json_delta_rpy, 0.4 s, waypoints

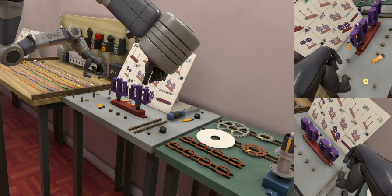R 416 -161 158, -10 17 -98, 94 35 -4, 14, tips 17 27 106, 17 67 108, 6 43 73, -10 40 65, -22 39 58. L 433 204 96, -14 -18 -97, -83 56 2, 20, tips 17 -22 107, 17 -70 108, 6 -44 74, -10 -41 66, -21 -40 60. Base. Camera -260 -757 390, 72 63 -30, 68 -73 9

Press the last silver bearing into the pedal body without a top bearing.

{"right": {"position": {"x": -40.7, "y": -79.1, "z": 12.7}, "rotation": {"roll": 10.7, "pitch": 3.6, "yaw": 13.4}, "thumb": {"thumb_x": -0.1, "thumb_y": 0.0, "thumb_z": 0.2}, "middle": {"middle_x": 0.0, "middle_y": 0.0, "middle_z": 0.4}, "ring": {"ring_x": 0.0, "ring_y": -0.2, "ring_z": 0.3}, "little": {"little_x": 0.2, "little_y": 0.1, "little_z": 0.5}}, "left": {"position": {"x": 28.2, "y": -25.2, "z": -36.6}, "rotation": {"roll": 5.5, "pitch": -4.3, "yaw": 4.1}, "grip": 0.14, "thumb": {"thumb_x": -0.1, "thumb_y": -5.6, "thumb_z": -1.6}, "index": {"index_x": 0.5, "index_y": 5.0, "index_z": -1.5}, "middle": {"middle_x": 0.0, "middle_y": 0.8, "middle_z": -0.6}, "ring": {"ring_x": 0.0, "ring_y": 0.3, "ring_z": 0.6}, "little": {"little_x": 0.2, "little_y": -0.2, "little_z": 0.1}}, "base": {"forward": -0.4, "left": -0.4, "turn_left": 0.0}}
